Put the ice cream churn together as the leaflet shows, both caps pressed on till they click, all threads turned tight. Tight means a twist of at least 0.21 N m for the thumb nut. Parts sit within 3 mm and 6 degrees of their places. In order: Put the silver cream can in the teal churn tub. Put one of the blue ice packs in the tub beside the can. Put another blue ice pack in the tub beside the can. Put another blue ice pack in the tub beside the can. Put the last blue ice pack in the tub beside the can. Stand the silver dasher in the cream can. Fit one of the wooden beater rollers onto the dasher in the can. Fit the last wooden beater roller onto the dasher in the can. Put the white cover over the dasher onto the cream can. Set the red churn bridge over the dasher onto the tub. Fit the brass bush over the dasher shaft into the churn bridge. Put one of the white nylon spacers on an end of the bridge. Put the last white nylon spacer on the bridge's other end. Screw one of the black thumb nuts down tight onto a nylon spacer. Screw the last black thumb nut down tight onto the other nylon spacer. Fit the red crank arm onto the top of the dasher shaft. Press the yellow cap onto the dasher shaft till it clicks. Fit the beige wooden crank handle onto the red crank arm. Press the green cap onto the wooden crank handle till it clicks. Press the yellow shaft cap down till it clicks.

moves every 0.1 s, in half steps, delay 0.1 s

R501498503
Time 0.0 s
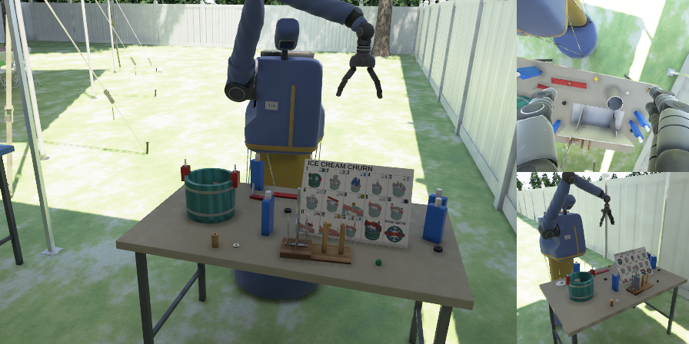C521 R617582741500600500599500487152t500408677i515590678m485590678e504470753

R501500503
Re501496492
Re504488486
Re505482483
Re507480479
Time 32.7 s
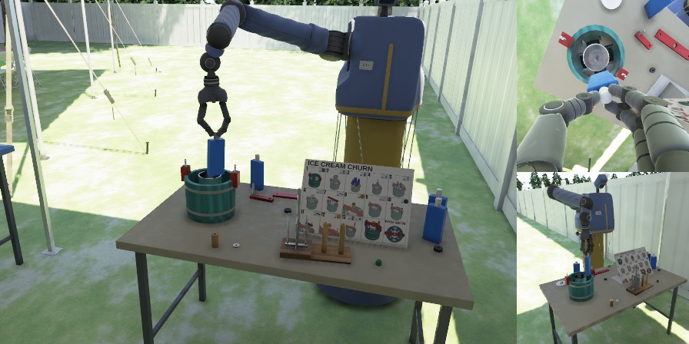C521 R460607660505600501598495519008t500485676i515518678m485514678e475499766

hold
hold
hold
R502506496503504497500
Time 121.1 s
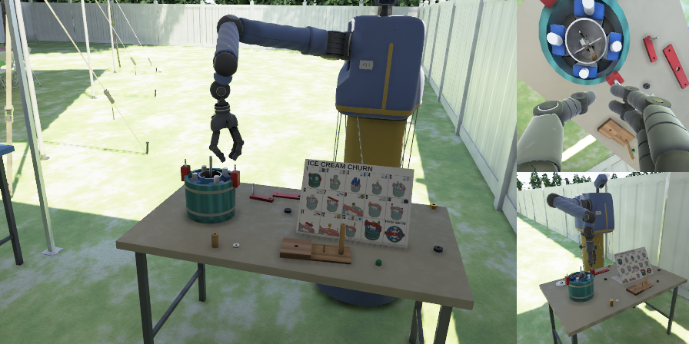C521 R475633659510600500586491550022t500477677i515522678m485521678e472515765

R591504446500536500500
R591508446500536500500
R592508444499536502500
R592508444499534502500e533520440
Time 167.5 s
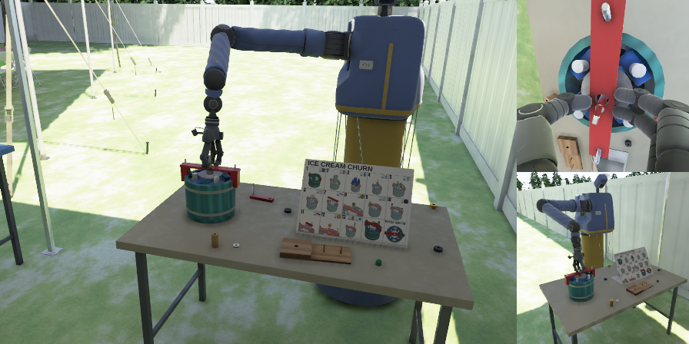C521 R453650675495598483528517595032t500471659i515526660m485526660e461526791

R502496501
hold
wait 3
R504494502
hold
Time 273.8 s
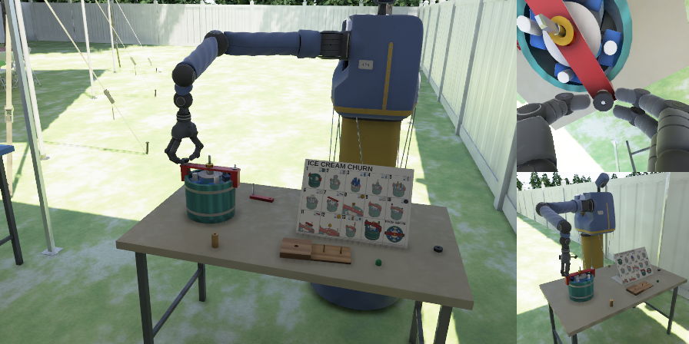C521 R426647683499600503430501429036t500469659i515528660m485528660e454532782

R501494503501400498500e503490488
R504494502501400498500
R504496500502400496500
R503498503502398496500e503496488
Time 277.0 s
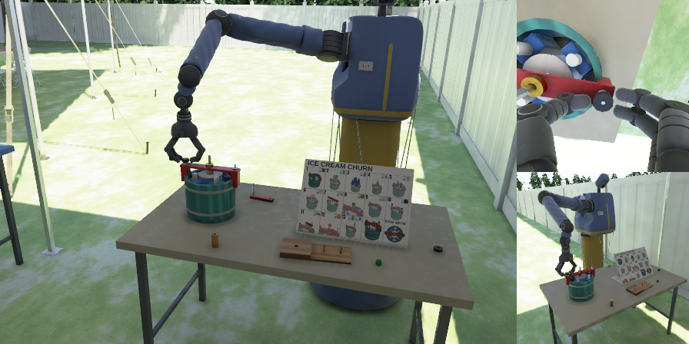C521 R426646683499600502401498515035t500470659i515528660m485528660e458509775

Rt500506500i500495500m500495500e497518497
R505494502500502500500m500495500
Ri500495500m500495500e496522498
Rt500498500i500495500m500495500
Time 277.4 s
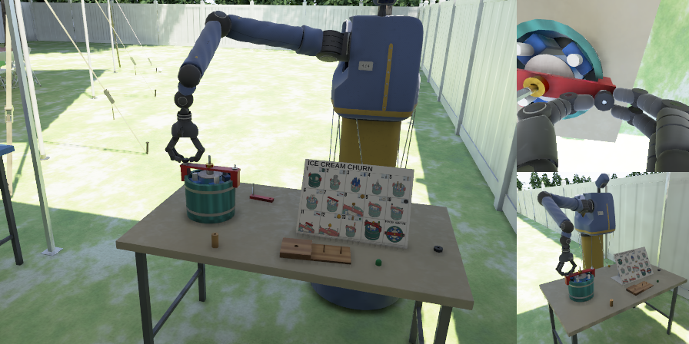C521 R427646683499600502401498516026t500475659i515524660m485524660e458511776

R503498503500508500500t500497500i500499500m500495500e496526500
R504496502499538502500i500501500m500495500e494536499
R504498502499572502500t500502499i500498499m500498499
R504496502498592504500t500506498i500495498m500497498
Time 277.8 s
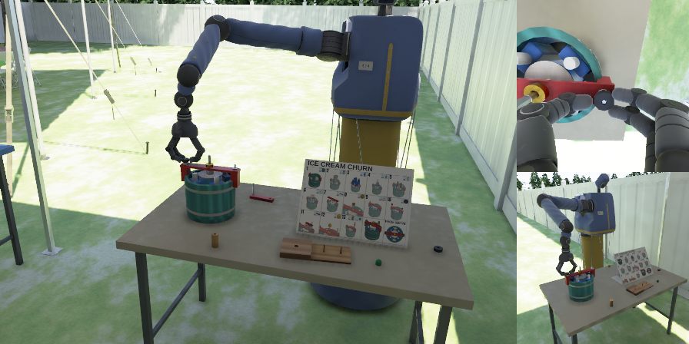C521 R427646683499600503406498534026t500473659i515523660m485520661e456515778

R504496502498598504500t500509496i500492497m500495496
R504496502498600504500t500508496m500494496
R504496502498600504500t500509496i500492497m500493497e499516497
R504494502498602504500t500508497
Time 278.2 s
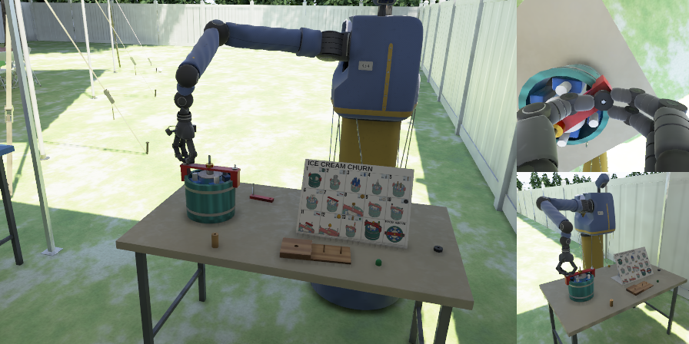C521 R427646683499600503452497587020t500476657i515521660m485518659e455520779

R503494503498600504500t500508497m500494498
R503496503498602504500
R503496503498600504500e500514496
R505496504498600504500
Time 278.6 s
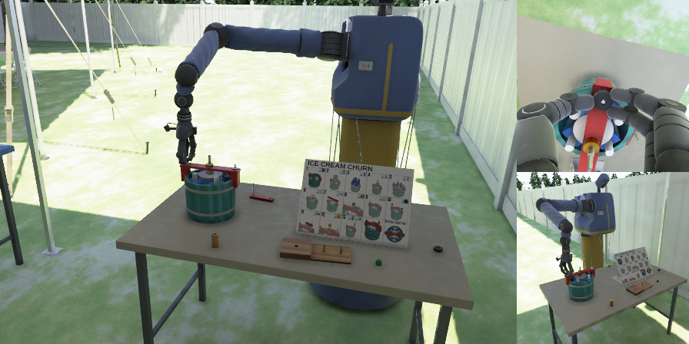C521 R427646682499600502523498597020t500476658i515520660m485517659e455524780

R505496504498598504500e501510494
R504496506498594504500
R504496506498594504500e501510494
R504496506498598504500
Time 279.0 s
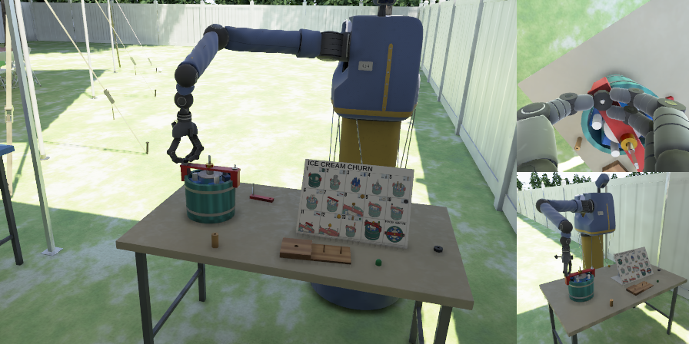C521 R427646682498600502581500559020t500475659i515519660m485516659e455525781

R504496506498598504500
R504496506498600504500t500510495m500496498e500516496
R506496507498602504500
R506496507498602504500
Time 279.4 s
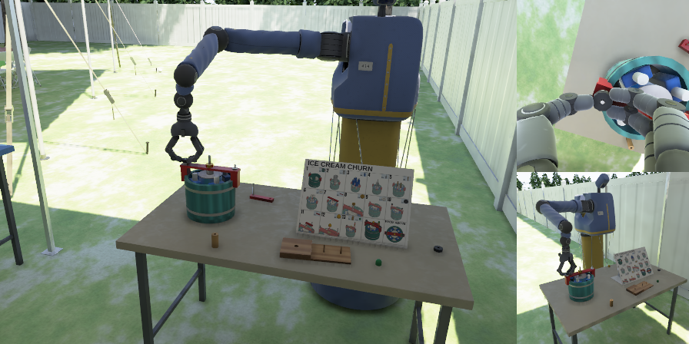C521 R426646682498600503600502491020t500475659i515519659m485517659e454527781

R507496505497602503500e501516494
R507496505498600504500e501510494
R508496506498598504500e501514492
R508496506498600504500e499516497
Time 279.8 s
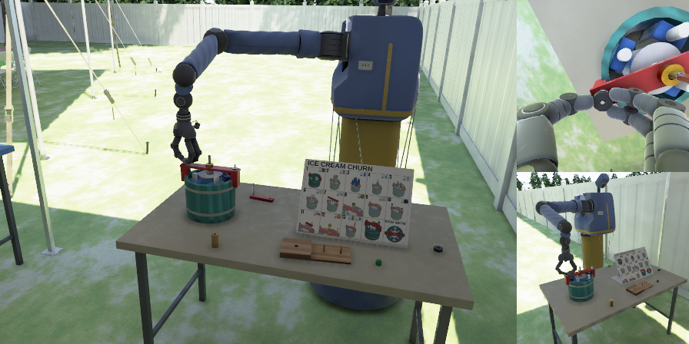C521 R426646682499600503568503426020t500475659i515519659m485517659e454529782

R507496503498600504500e499516497
R507496503498600504500e500512496
R510494502498600504500e499516497
R508494501498602504500e500512496
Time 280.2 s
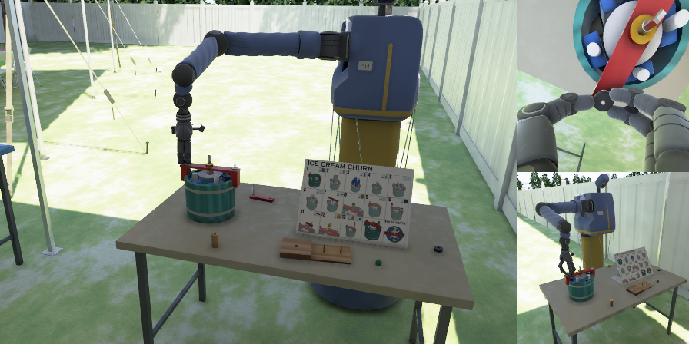C521 R426646683499600502501502400020t500476658i515519659m485518659e454532783

R508496501498600504500e501510494
R509496500498600504500
R509496500498598504500
R507496499498600504500
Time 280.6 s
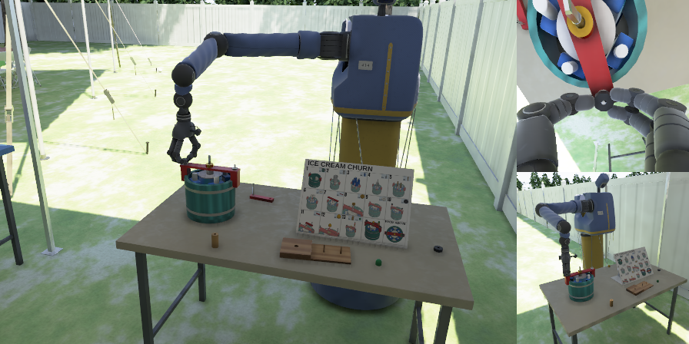C521 R426647683499600502433501425020t500477658i515520659m485518660e454533784

R507496499500600504500
R507494499500600504500
R505496498499570502500e501502487
R505494498499532502500
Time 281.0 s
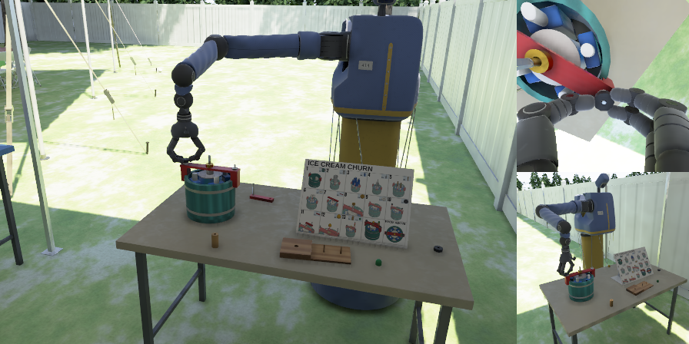C521 R427647683499600503401499487020t500477658i515520659m485519660e454537784

R505494498
hold
Rt500507496m500494498
Rt500503498i500497499m500497499
R503494499t500499500i500501500m500501500
R503496499500496500500t500498500i500502500m500502500e501492487
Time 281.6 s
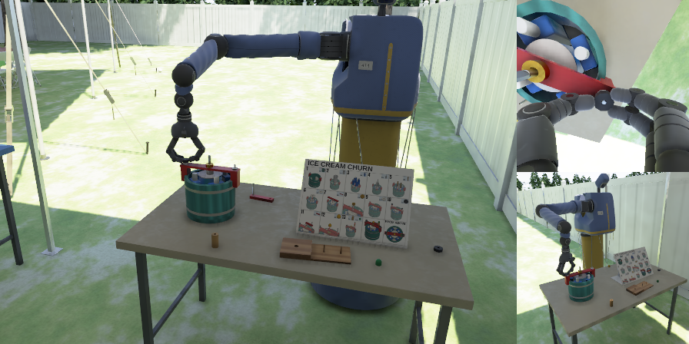C521 R427647683498600503400499494021t500476658i515521660m485519660e454536783

R503496499t500497500i500503500m500503500e501488487
R503494499501470498500t500497500i500504500m500504500e501490487
R504496502501432498500t500495500i500505500m500508500
R502496501501408498500t500497500i500504500
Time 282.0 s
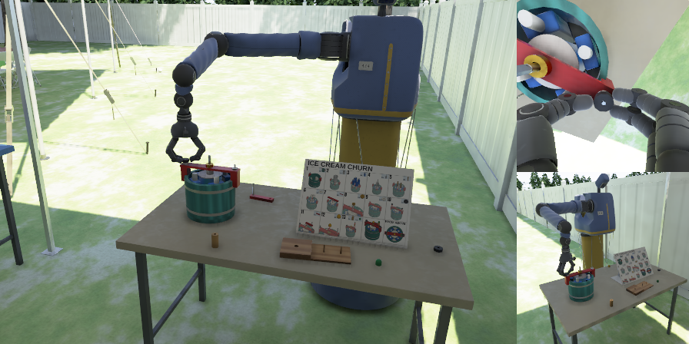C521 R427646683499600503402499479028t500473658i515524660m485523660e454533783

R503498503502402496500i500503500m500504500e501490492
R504496502502400496500
R504494502502400496500
R502494501502400496500
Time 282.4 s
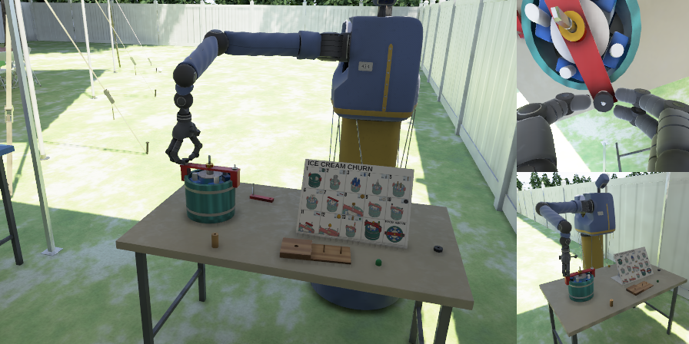C521 R427646683499600502441501420035t500470658i515528660m485528660e454531783

R502496501502402496500e502490490
R504498502501402498500
R504496502501402498500
R503496503502400496500
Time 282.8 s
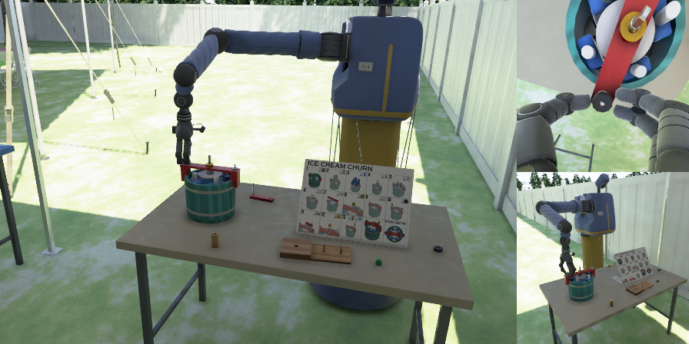C521 R427646683499600502509502400035t500470658i515528660m485528660e454529782

R501496503502400496500e503490488
R501496503501400498500
R504494502501402498500
R504496502501400498500e504490482
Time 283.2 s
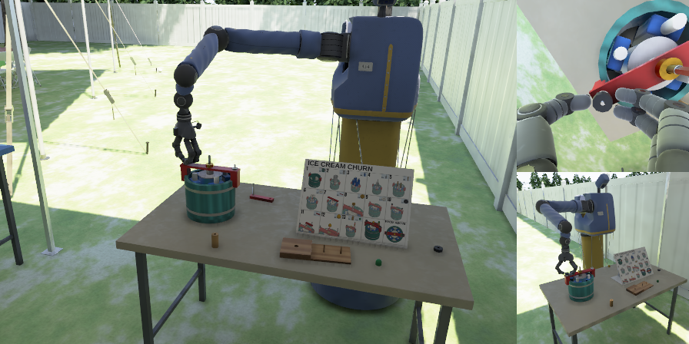C521 R426646683499600502573502432035t500470658i515528660m485528660e454527782

R502496501502402496500
R502496501501406498500
R504498502501408498500
R504496502501406498500
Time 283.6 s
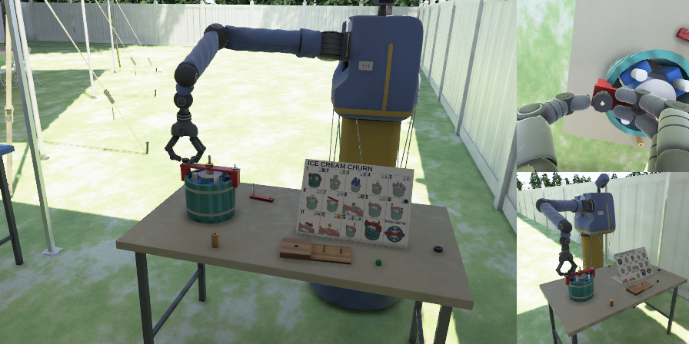C521 R426647683499600502600501495035t500470658i515528660m485528660e455525781

R504494502502404496500
R504496502502402496500
R502496501501400498500e505486485
R501496503501400498500
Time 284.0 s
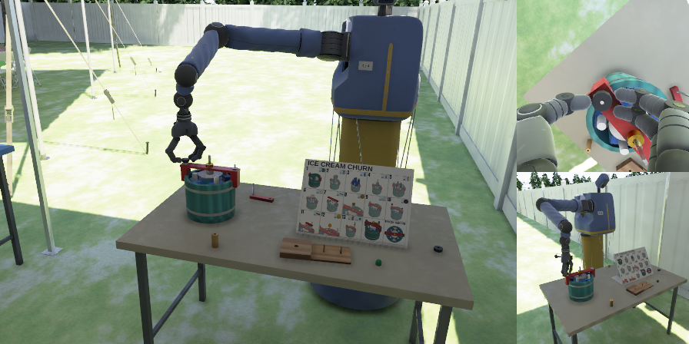C521 R427647683499600502579499562035t500470658i515528660m485528660e455523780

R502494501501400498500
R503496503502400496500
R504496502502400496500e505486483
R504496502501400498500
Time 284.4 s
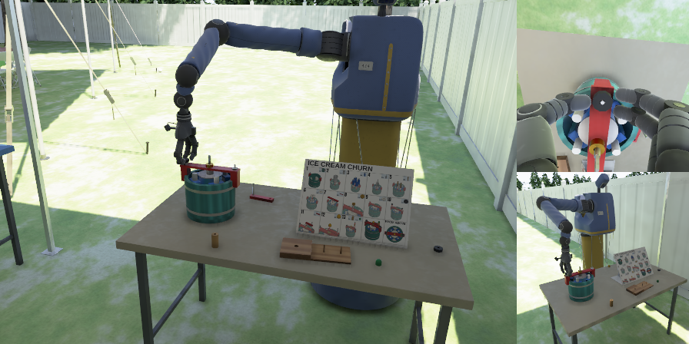C521 R426646683499600503517498598035t500470658i515528660m485528660e455520779

R504496500501400498500
R504496502501406498500
R504496502501438498500e505490483
R501494503500474500500
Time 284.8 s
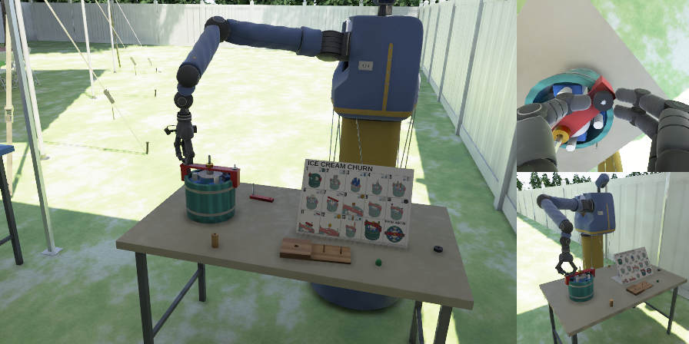C521 R427647683499600502451497587035t500470658i515528660m485528660e456516778

R502496501500496500500
hold
Rt500505501i500497501m500496500
R505496502t500507501i500495501m500495500
